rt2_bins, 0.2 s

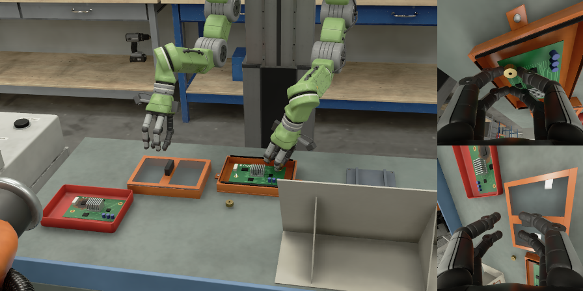R 535 -289 137, 46 -10 -88, -88 10 -46, 29, tips 19 -23 147, 18 22 146, -18 22 146, -18 -22 146. L 437 47 44, -13 -32 -94, 92 -38 0, 16, tips 19 16 147, 18 -16 146, -18 -6 143, -18 6 143. Base. Camera 1821 212 917, -84 -20 -50, -21 98 -5

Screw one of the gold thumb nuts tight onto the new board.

0 128 128 128 128 128 128 197 128 128 128 128 128 128 128 128 128 128 128 128 126 129 128 128 128 92 253 128 130 129 128 126 129 128 126 129 128 130 129 128 128 128
